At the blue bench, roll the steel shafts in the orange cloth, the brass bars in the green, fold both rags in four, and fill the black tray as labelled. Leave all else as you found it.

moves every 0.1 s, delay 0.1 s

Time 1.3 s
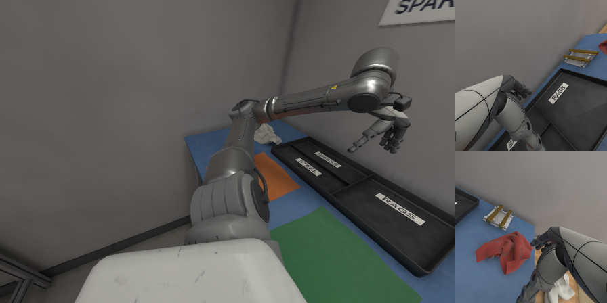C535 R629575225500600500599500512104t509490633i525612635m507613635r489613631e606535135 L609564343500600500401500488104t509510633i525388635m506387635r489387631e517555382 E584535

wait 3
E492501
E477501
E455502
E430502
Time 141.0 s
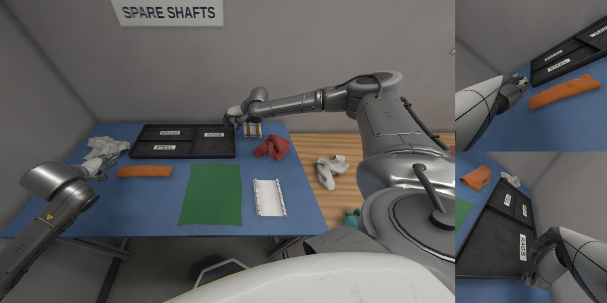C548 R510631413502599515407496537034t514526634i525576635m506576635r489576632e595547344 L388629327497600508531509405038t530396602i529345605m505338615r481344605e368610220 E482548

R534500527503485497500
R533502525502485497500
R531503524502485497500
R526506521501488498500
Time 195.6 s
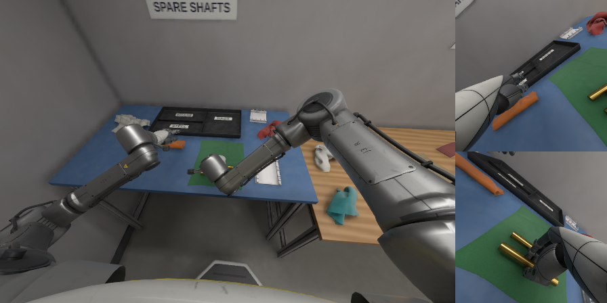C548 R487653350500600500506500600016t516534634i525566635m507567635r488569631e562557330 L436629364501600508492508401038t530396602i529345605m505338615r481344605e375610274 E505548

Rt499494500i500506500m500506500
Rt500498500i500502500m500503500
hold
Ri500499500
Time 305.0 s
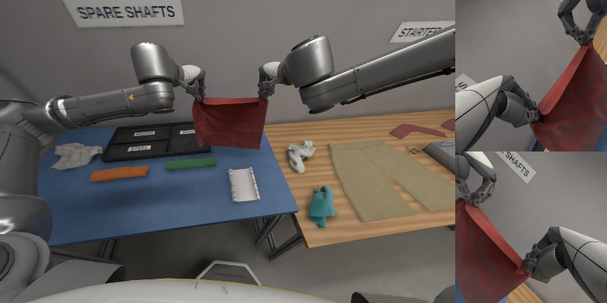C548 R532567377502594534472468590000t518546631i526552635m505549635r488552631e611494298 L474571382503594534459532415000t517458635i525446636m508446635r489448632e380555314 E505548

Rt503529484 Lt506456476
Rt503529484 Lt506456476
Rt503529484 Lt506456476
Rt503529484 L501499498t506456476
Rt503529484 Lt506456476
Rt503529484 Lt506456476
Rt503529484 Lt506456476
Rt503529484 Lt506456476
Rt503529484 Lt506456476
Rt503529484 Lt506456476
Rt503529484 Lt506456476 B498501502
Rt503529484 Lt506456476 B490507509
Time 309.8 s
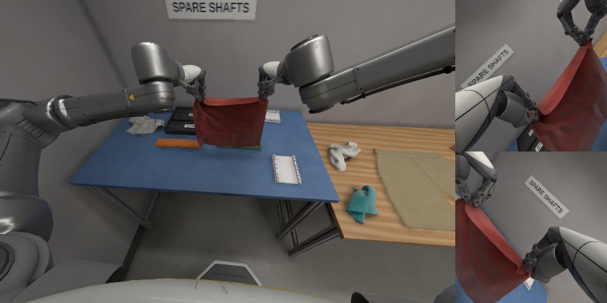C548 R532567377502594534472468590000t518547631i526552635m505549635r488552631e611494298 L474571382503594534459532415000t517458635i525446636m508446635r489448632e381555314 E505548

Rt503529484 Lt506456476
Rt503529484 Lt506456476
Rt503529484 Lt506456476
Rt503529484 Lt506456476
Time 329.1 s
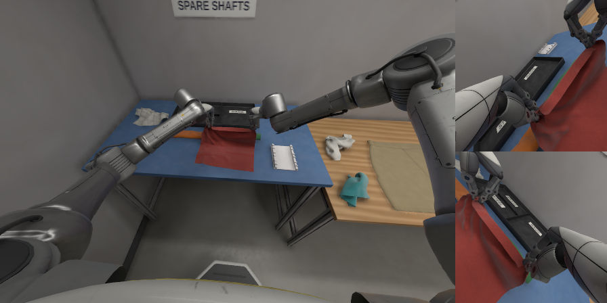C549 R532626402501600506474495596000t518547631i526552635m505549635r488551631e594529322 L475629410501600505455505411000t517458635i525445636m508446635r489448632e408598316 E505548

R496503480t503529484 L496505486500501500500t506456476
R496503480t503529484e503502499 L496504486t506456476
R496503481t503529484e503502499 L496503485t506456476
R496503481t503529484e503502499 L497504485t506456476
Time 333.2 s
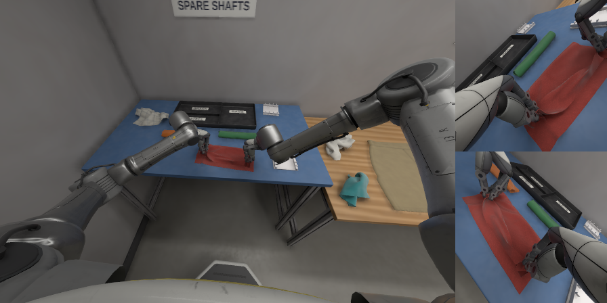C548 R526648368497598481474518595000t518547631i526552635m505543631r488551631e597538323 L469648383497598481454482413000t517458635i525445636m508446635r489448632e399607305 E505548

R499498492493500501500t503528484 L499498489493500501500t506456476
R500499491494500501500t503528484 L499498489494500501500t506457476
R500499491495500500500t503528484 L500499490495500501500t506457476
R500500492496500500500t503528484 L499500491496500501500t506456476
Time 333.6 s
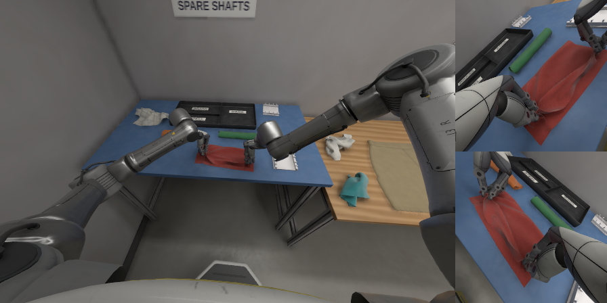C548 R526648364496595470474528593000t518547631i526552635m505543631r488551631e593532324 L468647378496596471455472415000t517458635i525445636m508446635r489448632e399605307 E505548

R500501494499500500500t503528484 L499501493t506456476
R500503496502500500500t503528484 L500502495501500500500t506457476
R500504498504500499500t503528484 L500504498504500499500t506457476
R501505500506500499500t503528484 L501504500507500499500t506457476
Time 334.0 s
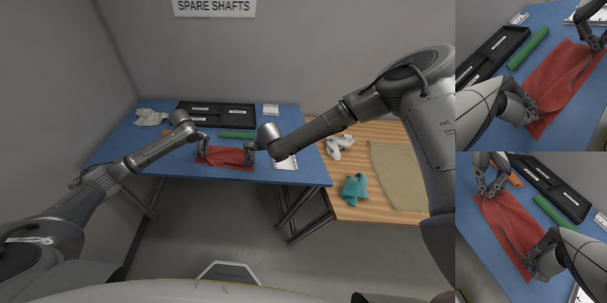C548 R525649363497596472474527593000t518547631i526552635m505543631r488551631e594534324 L468649376496596472455473415000t517458635i525445636m508446635r489448632e399606305 E505548

R501505500508500499500t503528484 L500505501508500499500t506456476
R501505501508500499500t503528484 L501505501508500499500t506456476
R500504501507500499500t503528484 L500504501507500499500t506457476
R500503501506500500500t503528484 L501503501506500499500t506457476
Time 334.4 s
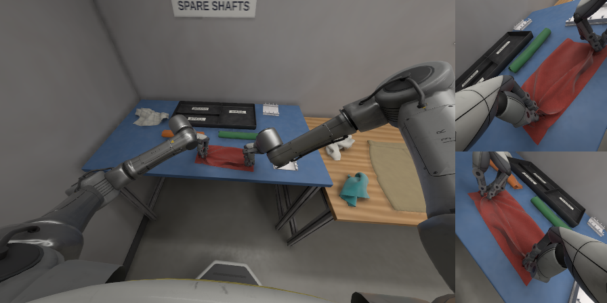C548 R526651364498598480475518595000t518547631i526552635m505543631r488551631e597540323 L468651378497598481455482413000t517458635i525445636m508446635r489448632e397609302 E505548

R500502500504500500500t503528484 L500502501504500499500t506456476
R501502500503500500500t503528484 L500502499502500500500t506456476
Rt503528484 L500500499502500500500t506456476
Rt503528484 Lt506457476
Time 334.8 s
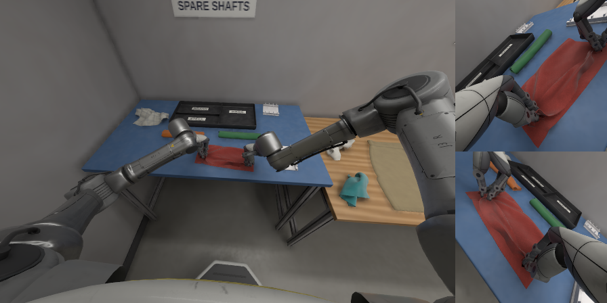C548 R526652365498599486475513596000t518547631i526552635m505543631r488551631e599544323 L468652378498599486454486412000t517458635i525445636m508446635r489448632e397611300 E505548

Rt503528484 Lt506456476
Rt503528484 Lt506456476
Rt503528484 Lt506456476
Rt503528484 Lt506456476
R500499498501500500500t503528484 Lt506456476
R500499498502500500500t503528484 L500499498502500499500t506456476
R500500498504500500500t503528484 L500500498505500498500t506456476
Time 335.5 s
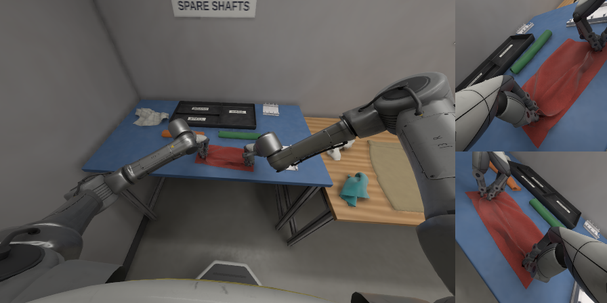C548 R525652365498599487475512596000t518547631i526552635m505543631r488551631e600545322 L468652378498599487454487412000t517458635i525445636m508446635r489448632e397611299 E505548

R500500498507500500500t503528484e505511498 L499500497507500498500t506456476e494505491
R500500497510500501500t503528484 L499500495509500497500t506456476
R500500497512500501500t503528484 L499500495511500496500t506456476
R500501497512500501500t503528484 L499501495511500496500t506456476
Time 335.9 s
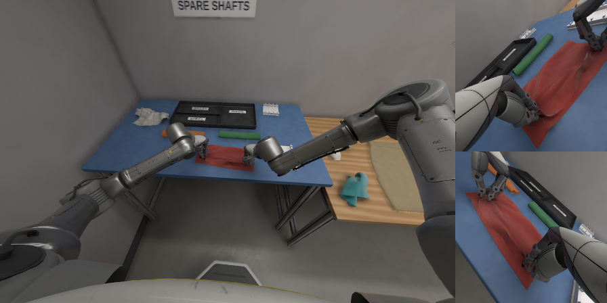C548 R526652365498600498475502597000t518547631i526552635m505543631r488551631e604550320 L468652378502600497454499411000t517458635i525445636m508446635r489448632e393614293 E505548

R500501497511500501500t503528484 L500501496510500497500t506456476
R500501498509500500500t503528484 L500501496508500498500t506456476
R499500499506500500500t503528484 L500500497506500498500t506456476
Rt503528484 L500500498t506456476
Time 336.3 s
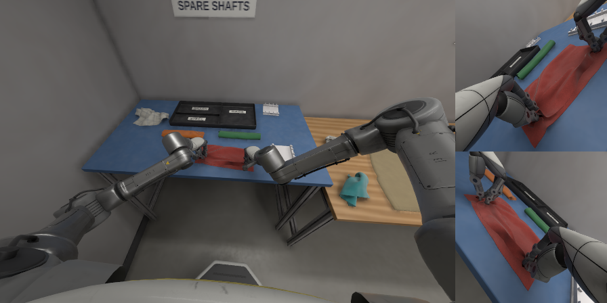C548 R525652365497599512475488596000t518547631i526552635m505543631r488551631e606557319 L468652377505599510454512412000t517458635i525445636m508446635r489448632e392618287 E505548

Rt503528484 Lt506456476
Rt503528484 Lt506456476
Rt503528484 Lt506456476
Rt503528485 Lt506456476
Rt502523488i494482491m500500499r500503501 Lt505462481i495520491m498507496r500498500
R501499499501500500500t499505497i499500499m500508501r500510501 Lt501484492i499501498m499496499r500488501
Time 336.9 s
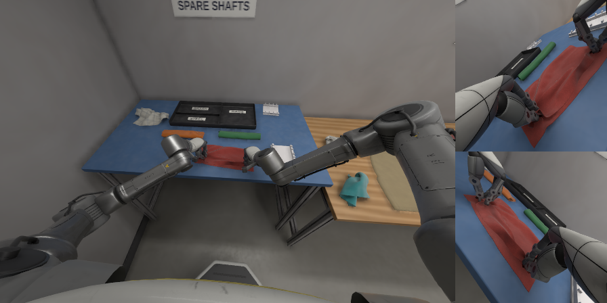C548 R525652365497599513475487596000t518547631i526552635m505543631r488552631e606557319 L468652377506599512454513412000t517458635i525445636m508446635r489448632e392618286 E505548

Rt497485502i501515500m501527504r500523502e498499501 Lt498508499i500486500m499484501r500483500
Rt496478504i500519501m501528504r500517500 Lt497516499i500482499m499485500r500481501
Rt496480503i500516500r500509499 L500499499t497521501i499481499m499483501r500490499
Rt498490501i499510500m500509501r500505499 Lt498512500i500490499m500492500r500493499
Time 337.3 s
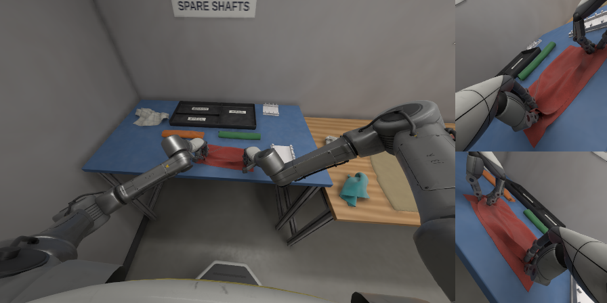C548 R525653365497599514475486596021t516532634i526568636m506570635r488571632e606557319 L468653377506599512454513412020t516467634i525430635m506431635r489429632e392619286 E505548

Rm500503500 Lt499503500i500498500
Ri499502500 Lt500501500
Rt500498501 Lm500501500
hold
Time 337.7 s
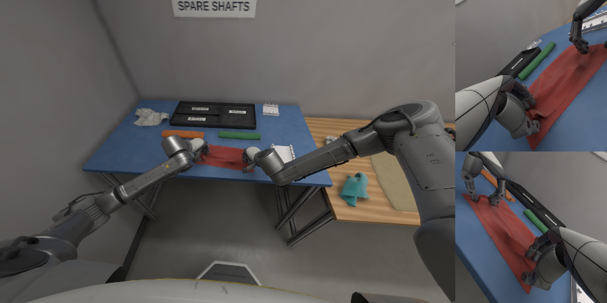C548 R525653365497599514475486596031t515527634i525575636m506575635r488576632e606557319 L468653377506599512454513412032t515474634i525425635m507425635r489425631e392619286 E505548

hold
R501500498 L499499498
R502500498t500498500 L498499498
L498499498
R503499499 L498499498t500500501
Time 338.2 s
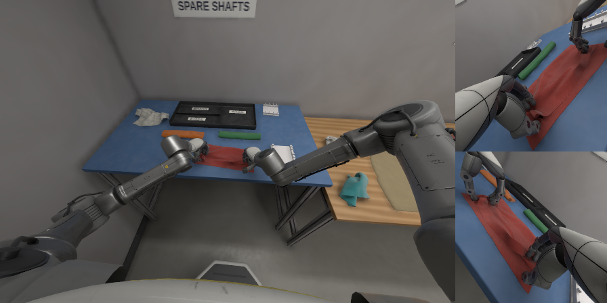C548 R526653365497599514475486596031t515528634i525575636m506575635r488576632e606557319 L467653377506599512454513412032t515474634i525425635m506426635r489425631e392618286 E505548

R503499499t499497500 L498499498
L498499498
R502499499 L498499498
R502499499 L498499498
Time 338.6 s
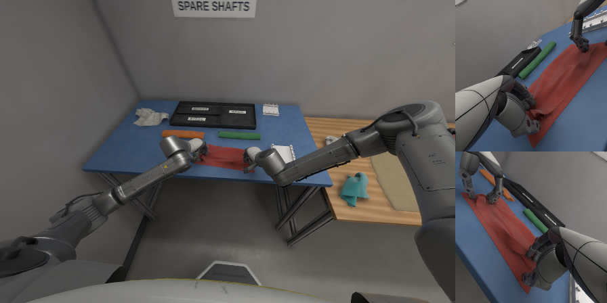C548 R526653365497599514475486596032t515526634i525575636m506575635r488576632e607557318 L466653377506599512454513412031t515473635i525425635m506426635r489425631e391618285 E505548

R502499498 L498499498t500500499
R502499498t500499501 L498499498
L498499498
R502500499 Lt500501500
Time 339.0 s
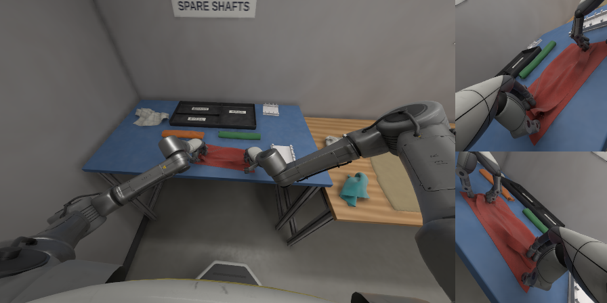C548 R527652365497599514475486596033t514526635i525575636m506575635r488576632e608557318 L465653376506599512454513412031t515473634i525425635m506426635r489425631e390618284 E505548

L499498499
Rt500499500
Rt500499500 L500499499
hold
Rt500500499
hold
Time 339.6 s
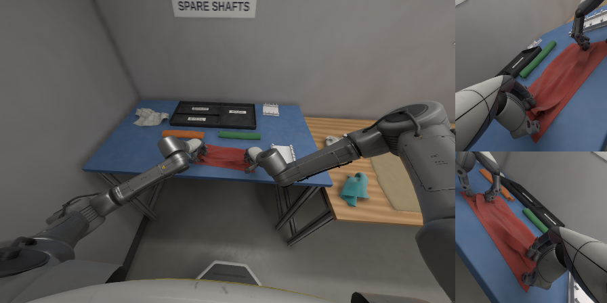C548 R527653365497599513475486596032t515526634i525575636m506575635r488576632e608557318 L465653376506599512454513412031t515473634i525425635m506426635r489425631e390618284 E505548

R501497499 L501497499
R500494499 L501494499
R501488498t500500501 L499488498
R503483497 L497482497
R505477495e507480497 L495477495
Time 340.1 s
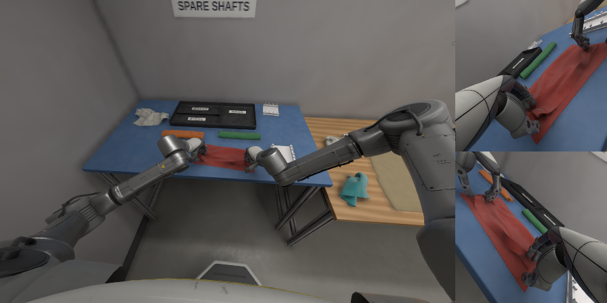C548 R528650364497599514475486596032t515526634i525575636m506575635r488576632e609554317 L465650376506599512454514412031t515473634i525425635m506426635r489425631e389616285 E505548

R507473493e507475497 L493473494
R508473491 L491473493
R508476491 L491476493
R506481494 L493481495500500500500
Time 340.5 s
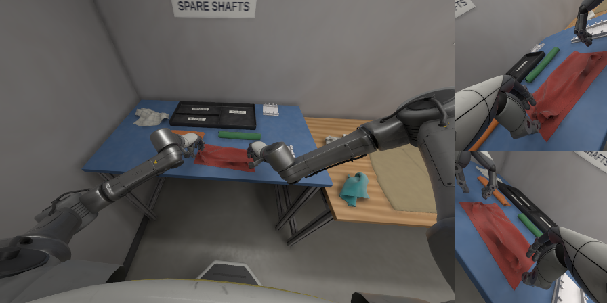C548 R531639362497599514475486596032t515526635i525575636m506575635r488576632e613545315 L462639374506599512455514412031t515473634i525425635m506426635r489425631e384612286 E505548

R504488496 L496487497
R503493497 L498493498
L499497498
hold
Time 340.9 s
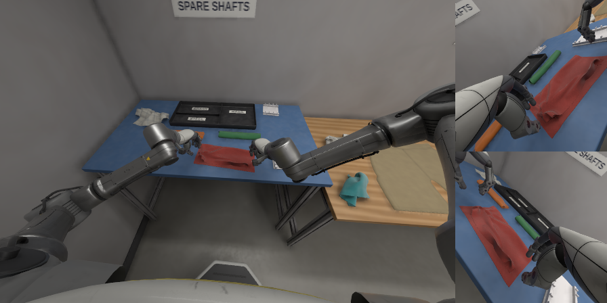C548 R532635361497599514475486596032t515526635i525575636m506575635r488576632e615542314 L460635373507599512454514412031t515473634i525425635m506426635r489425631e382610286 E505548

hold
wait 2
R499500500t500499500i500502500m500502500r500501500 L502500500t500503500i500497500m500497500r500497500
R498501501t499495500i500505500m500505500r500505500 L503501500501500500500t499506500i500494500m500493500r500493500
R497503503501500501500t499492499i500508500m500508500r500508500 L506503500t499509500i500491500m500490500r500491500
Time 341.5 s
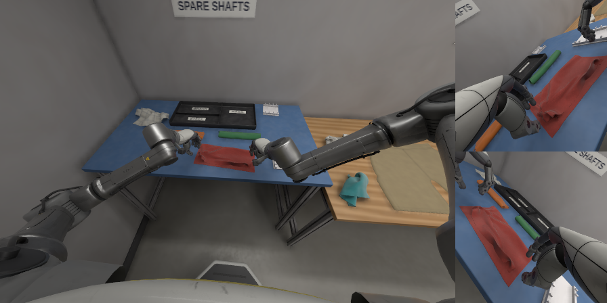C548 R532635361497599514475486596034t514526635i525576636m506576635r488576632e614543314 L460635373506599512454514412035t514475634i525424635m506424635r489423631e383610286 E505548

R495505505502501501500t498490499i500510500m500510500r500510500 L508505501502499499500t498510500i500490500m500490500r500490500
R494507506502501501500t498489500i500511500m500511500r500510500 L511506502t498511500i500489500m500490500r500489500
R493508507502501500500t498490500i500510500m500510500r500510500e490510507 L511507502502499499500t499509500i500491500m500492500r500491500
R493507508503501500500e490510507 L512507503503500499500
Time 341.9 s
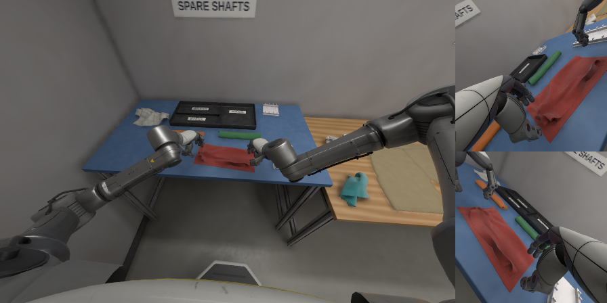C548 R530638364496599516476484596058t513514634i525588636m506588635r488588632e612547316 L464638374507599514455516412060t512487634i525411635m507411635r489410631e386614286 E505548

R493507508503501501500e491511505 L512507502503500499500
R493507508503501501500e492511504 L513507502502500499500
R493507508 L513507502502500499500
R492508508503500501500 L512508503503499499500
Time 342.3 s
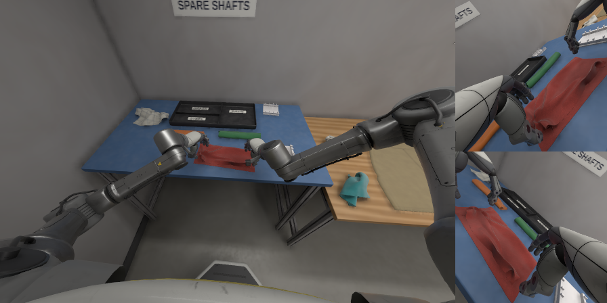C548 R526640367496598519477480595067t512509634i525593636m506593635r488593632e608550318 L468640376509598517456519412067t512491634i525407635m507408635r489407631e391617286 E505548

R492508508503500501500 L512507502503499498500
R494507506503501501500 L511507502
R495505506 L509506501502500499500
R496504504 L507504501
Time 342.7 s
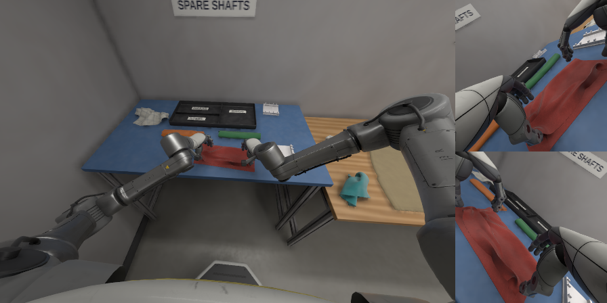C548 R524643371495597522478477595067t512509634i525593636m506593635r488593632e606554319 L473643377510597520457523413067t512491634i525407635m507408635r489407631e394620286 E505548

R497502502501500500500 L504502500
R499500500 L502500500
hold
hold
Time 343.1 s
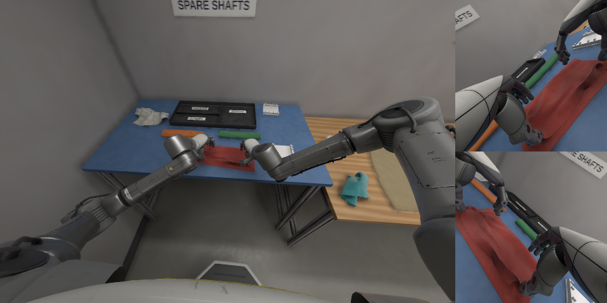C548 R522644372495597523478476595067t512509634i525593636m506593635r488593632e605556320 L475644378511597521457524413067t512491634i525407635m507408635r489407631e396622286 E505548

hold
L500500499
R500501499
R500502499 L500502499
R500503499 L500503499
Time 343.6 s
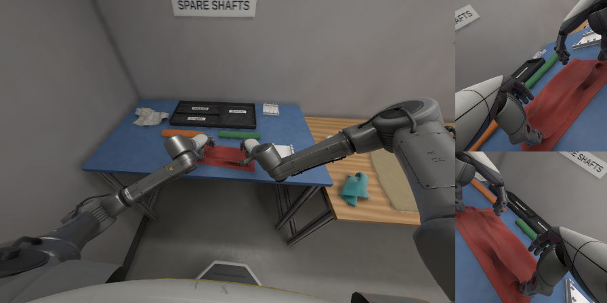C548 R522645372495597523478476595067t512509634i525593636m506593635r488593632e605556320 L475645378511597521457524413067t512491634i525407635m507408635r489407631e396622285 E505548

R501504499 L500505498
R501506499 L501505498
R500506498 L501506499
R500505498e496505501 L500506500
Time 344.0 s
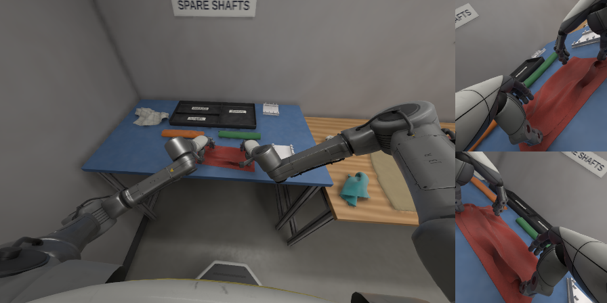C548 R522647372495597523478476595067t512509634i525593636m506593635r488593632e605558319 L475647378511597521457524413067t512491634i525407635m507408635r489407631e397623284 E505548

R500505499e497502501 L500505499
R500504499 L500504499
R500503499
L500501499
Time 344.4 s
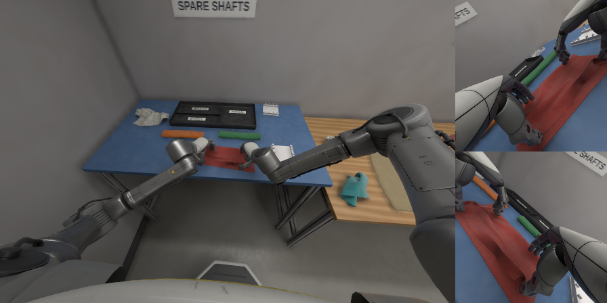C548 R522650372495597523478476595067t512509634i525593636m506593635r488593632e604560320 L475650378511597521457524413067t512491634i525407635m507408635r489407631e397624284 E505548

R500500499
hold
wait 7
R500500498 L499500499
R501500497 L498500499
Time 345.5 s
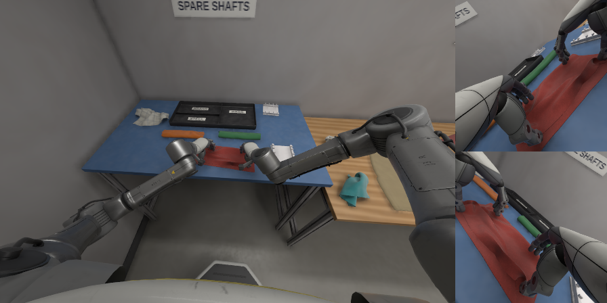C548 R522650372495597523478476595067t512509634i525593636m506593635r488593632e604560320 L474651378511597521457524413067t512491634i525407635m507408635r489407631e397624283 E505548

R502501496 L496500499
R504500496 L494499499
R504500496 L492499499
R504500496 L492499499
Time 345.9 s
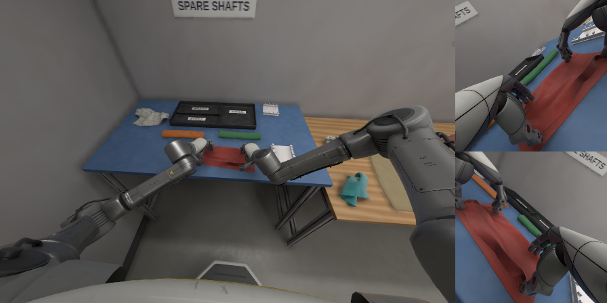C548 R523651371495597523478476595067t512510634i525593636m506593635r488593632e605561319 L472651378511597521457524413067t512491634i525407635m507408635r489407631e395623282 E505548

R504500495 L492499499
R505499495 L493499499
R504499495 L493499499
R504499495 L493499499
